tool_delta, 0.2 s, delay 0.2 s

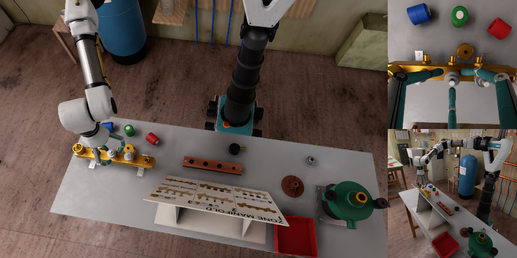R -322 853 327, 1 100 0, 80 -1 -60, 43, tips 0 -28 200, 24 14 200, -25 14 199. Base. Camera 947, -1 89 45, 100 2 0

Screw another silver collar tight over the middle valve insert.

R500500500500500383501t500499499i500500500m500500500 B500500500
